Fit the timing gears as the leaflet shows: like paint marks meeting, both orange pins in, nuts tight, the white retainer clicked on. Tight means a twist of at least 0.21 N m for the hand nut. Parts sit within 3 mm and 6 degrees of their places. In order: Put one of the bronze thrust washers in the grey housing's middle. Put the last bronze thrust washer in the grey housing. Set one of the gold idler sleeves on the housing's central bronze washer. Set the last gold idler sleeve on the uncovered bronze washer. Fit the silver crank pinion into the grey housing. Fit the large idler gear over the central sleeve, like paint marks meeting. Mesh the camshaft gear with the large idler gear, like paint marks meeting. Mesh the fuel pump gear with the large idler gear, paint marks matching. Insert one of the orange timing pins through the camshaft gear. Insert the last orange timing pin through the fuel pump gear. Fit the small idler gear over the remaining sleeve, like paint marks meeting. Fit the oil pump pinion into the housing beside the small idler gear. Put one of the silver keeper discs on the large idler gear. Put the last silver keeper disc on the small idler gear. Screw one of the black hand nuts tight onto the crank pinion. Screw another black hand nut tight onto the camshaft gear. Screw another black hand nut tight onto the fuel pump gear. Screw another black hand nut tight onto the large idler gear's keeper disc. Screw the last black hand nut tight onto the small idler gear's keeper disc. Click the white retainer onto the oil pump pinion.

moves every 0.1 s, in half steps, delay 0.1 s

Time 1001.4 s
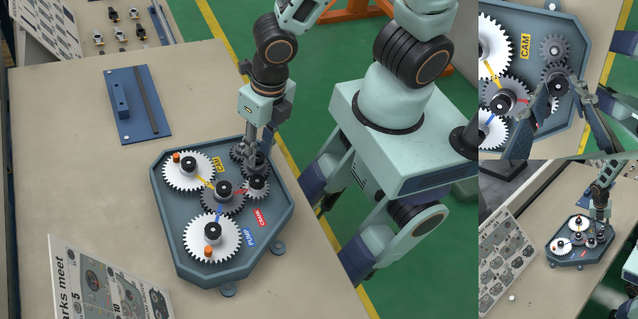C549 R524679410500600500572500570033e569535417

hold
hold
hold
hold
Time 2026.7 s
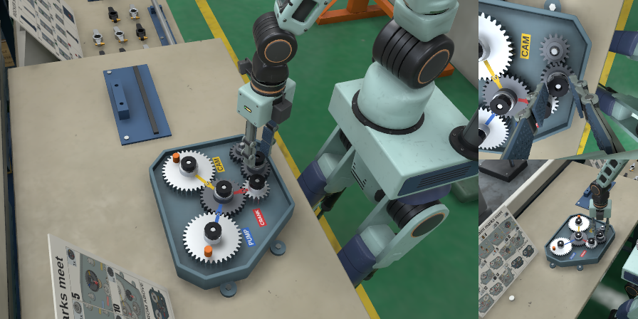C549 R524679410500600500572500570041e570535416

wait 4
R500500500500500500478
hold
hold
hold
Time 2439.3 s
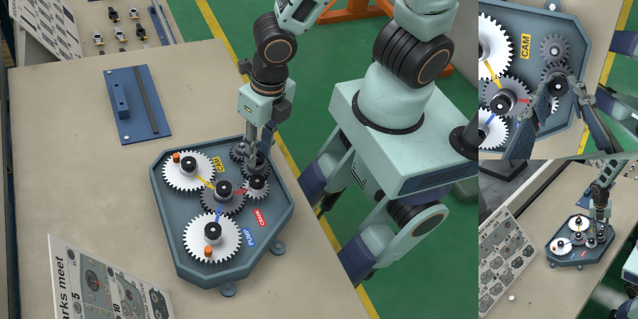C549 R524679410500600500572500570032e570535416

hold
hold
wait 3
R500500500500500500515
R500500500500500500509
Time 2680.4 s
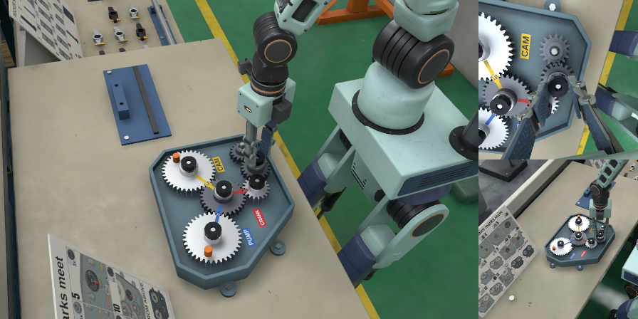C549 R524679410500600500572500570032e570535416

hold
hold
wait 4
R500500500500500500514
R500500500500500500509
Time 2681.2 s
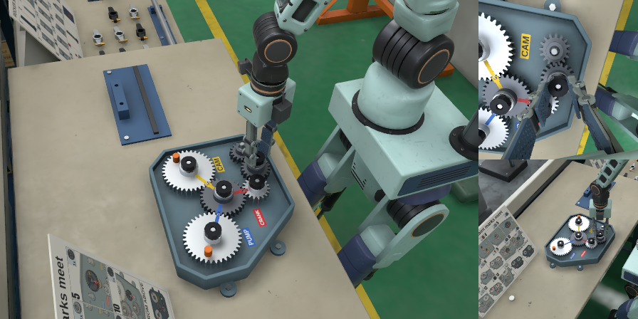C549 R524679410500600500572500570031e570535416

hold
hold
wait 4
R500500500500500500478
hold
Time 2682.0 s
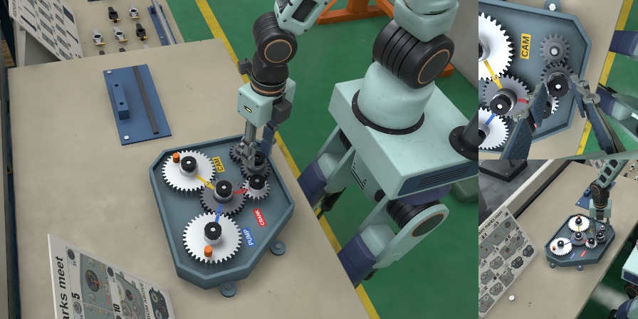C549 R524679410500600500572500570041e570535416

hold
hold
hold
hold
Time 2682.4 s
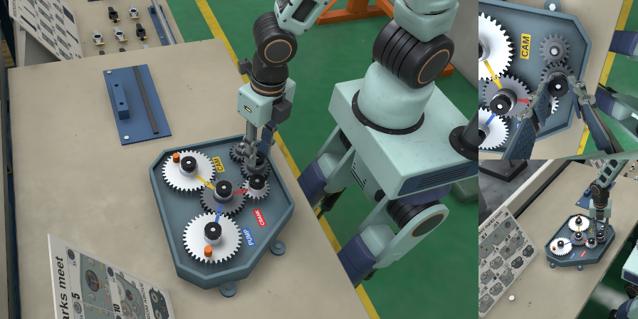C549 R524679410500600500572500570032e570535416

hold
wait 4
R500500500500500500514
R500500500500500500509
hold
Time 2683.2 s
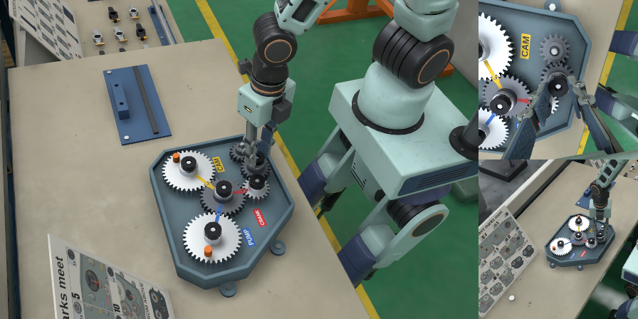C549 R524679410500600500572500570033e570535416

hold
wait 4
R500500500500500500478
hold
hold
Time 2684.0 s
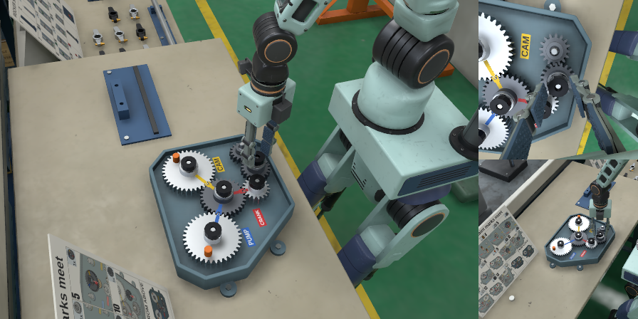C549 R524679410500600500572500570038e570535416

hold
hold
hold
hold
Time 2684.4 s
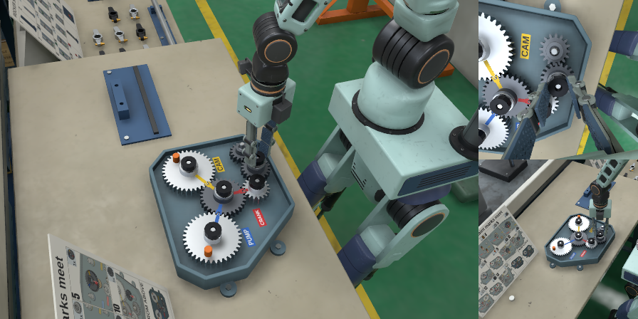C549 R524679410500600500572500570031e570535416

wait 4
R500500500500500500515
R500500500500500500509
hold
hold
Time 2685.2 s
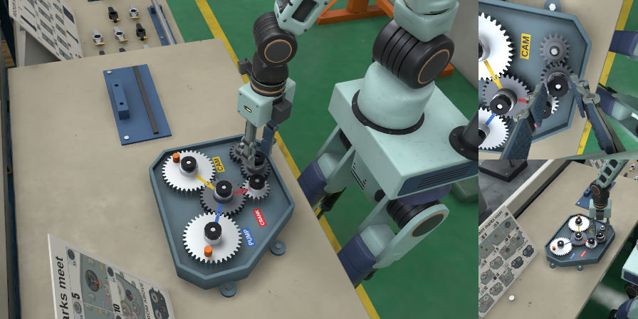C549 R524679410500600500572500570046e570535416

hold
hold
hold
hold
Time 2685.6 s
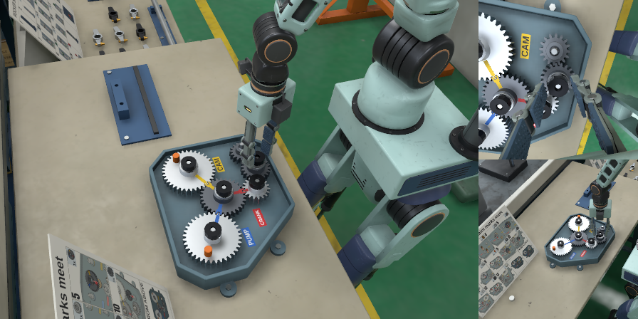C549 R524679410500600500572500570040e570535416

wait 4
R500500500500500500478
hold
hold
hold
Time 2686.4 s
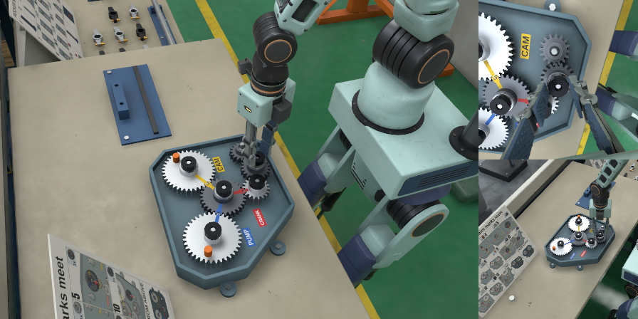C549 R524679410500600500572500570032e570535416

hold
hold
hold
hold
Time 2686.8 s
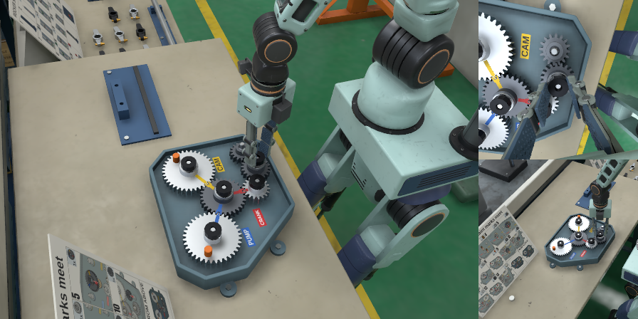C549 R524679410500600500572500570031e570535416

hold
hold
hold
R500500500500500500514
R500500500500500500509
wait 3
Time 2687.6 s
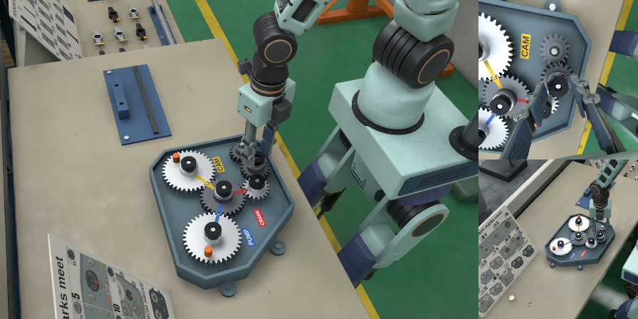C549 R524679410500600500572500570041e570535416

hold
hold
hold
R500500500500500500478
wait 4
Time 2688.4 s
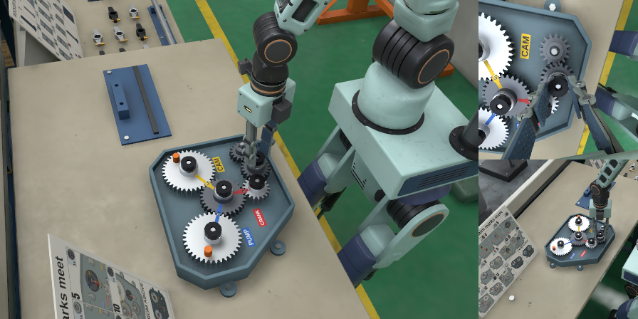C549 R524679410500600500572500570032e570535416

hold
hold
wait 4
R500500500500500500515
R500500500500500500509
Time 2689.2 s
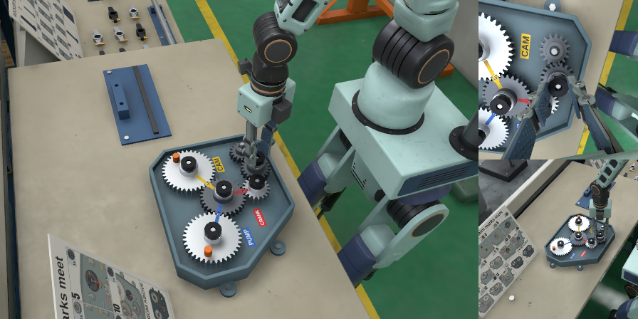C549 R524679410500600500572500570031e570535416

hold
hold
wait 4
R500500500500500500478
hold
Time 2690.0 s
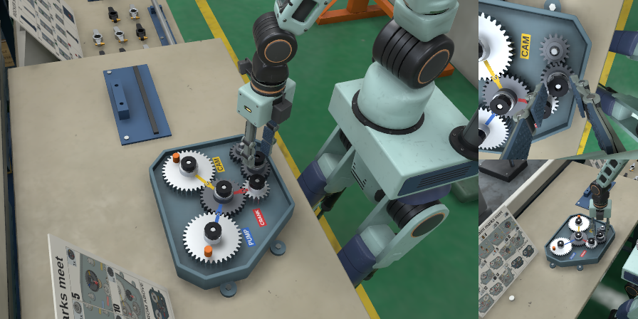C549 R524679410500600500572500570041e570535416

hold
hold
hold
hold
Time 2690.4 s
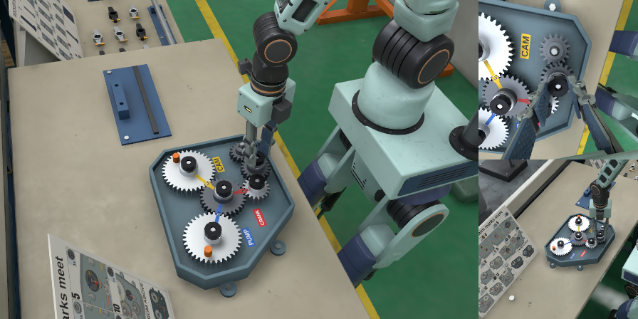C549 R524679410500600500572500570032e570535416

hold
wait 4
R500500500500500500514
R500500500500500500509
hold
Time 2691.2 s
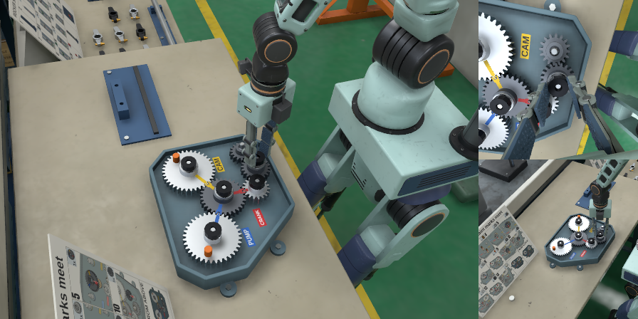C549 R524679410500600500572500570036e570535416

hold
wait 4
R500500500500500500478
hold
hold
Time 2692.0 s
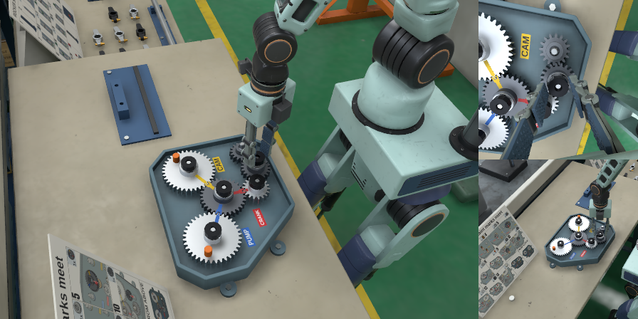C549 R524679410500600500572500570033e570535416

hold
hold
hold
hold
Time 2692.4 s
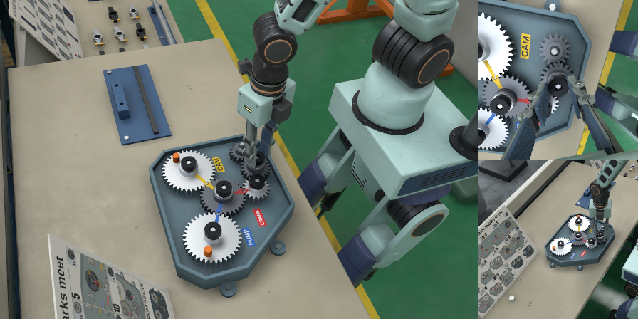C549 R524679410500600500572500570031e570535416

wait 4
R500500500500500500515
R500500500500500500509
hold
hold
hold
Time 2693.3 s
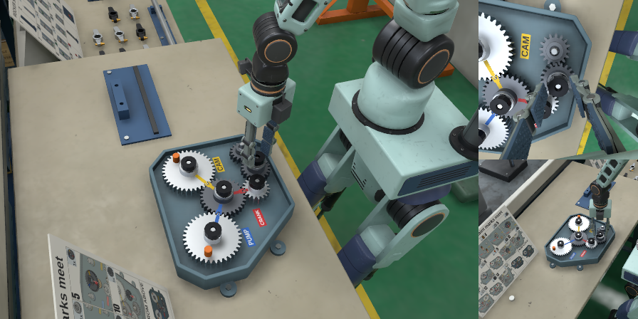C549 R524679410500600500572500570041e570535416

hold
hold
hold
R500500500500500500478
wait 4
